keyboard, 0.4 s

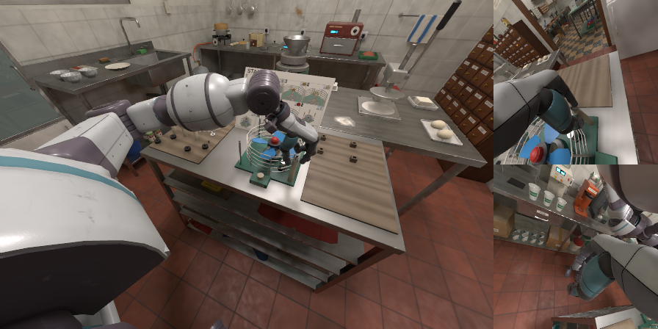R 638 212 -64, 0 100 0, -76 0 -64, 36, tips 21 30 153, 30 86 155, 6 86 155. L 165 378 404, 3 100 1, -100 3 -9, 14, tips 21 -34 153, 23 -83 155, 9 -54 92. Base. Head 45 45. Camera 496, 0 70 71, 100 0 0

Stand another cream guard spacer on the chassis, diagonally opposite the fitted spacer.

L> a24 r42 w17 z3 thumb 0 1 0 index 1 -2 0
